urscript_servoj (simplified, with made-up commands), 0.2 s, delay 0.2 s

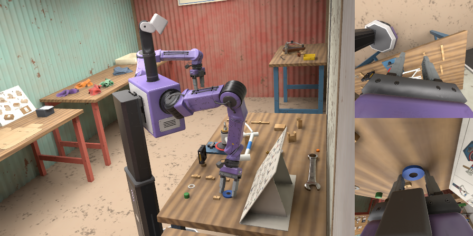R joints 127 55 -9 127 -87 -54 41, 196 -411 17, -37 -21 -91, 48 -88 1, 54. L joints 145 63 38 106 -38 -102 -15, 474 351 317, 0 0 -100, 98 22 0, 46. Torso joints 827. Base. Camera -464 -1597 933, 34 87 -35, 91 -40 -13
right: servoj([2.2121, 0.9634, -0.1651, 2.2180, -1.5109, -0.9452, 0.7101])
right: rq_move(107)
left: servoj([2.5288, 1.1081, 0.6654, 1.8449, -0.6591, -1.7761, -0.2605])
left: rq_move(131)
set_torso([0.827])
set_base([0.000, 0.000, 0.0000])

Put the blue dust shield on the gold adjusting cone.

right: servoj([2.3231, 0.9167, -0.2028, 2.2703, -1.3998, -0.9542, 0.7095])
right: rq_move(134)
left: servoj([2.5285, 1.1094, 0.6651, 1.8441, -0.6596, -1.7762, -0.2618])
set_base([0.000, 0.000, -0.0003])
